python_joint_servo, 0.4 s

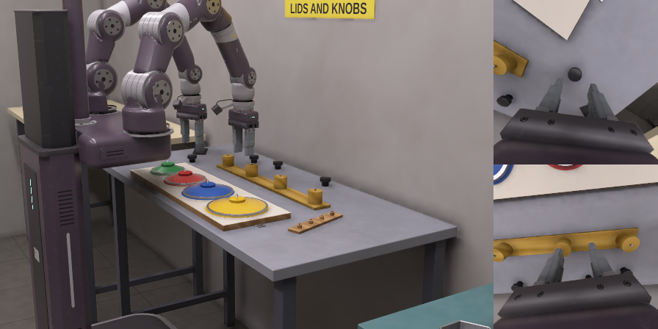R joints -18 21 33 94 0 32 14, 422 -72 85, 0 0 -100, -6 100 0, 49. L joints 1 14 36 107 0 23 20, 384 196 76, 0 0 -100, -37 93 0, 49. Torso joints 623. Base. Camera -602 -1731 512, 51 82 -24, 85 -53 -1
right.servo_j([-0.312, 0.365, 0.577, 1.638, 0.002, 0.560, 0.249])
right.gripper.move(0.049)
left.servo_j([0.022, 0.246, 0.628, 1.860, 0.003, 0.401, 0.356])
left.gripper.move(0.049)
torso.move(0.623)
base.move(0.000, 0.000, 0.000)

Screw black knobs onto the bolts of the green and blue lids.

right.servo_j([-0.284, 0.670, 0.413, 1.266, -0.005, 0.782, -0.061])
left.servo_j([0.007, 0.271, 0.652, 1.858, 0.001, 0.356, 0.506])
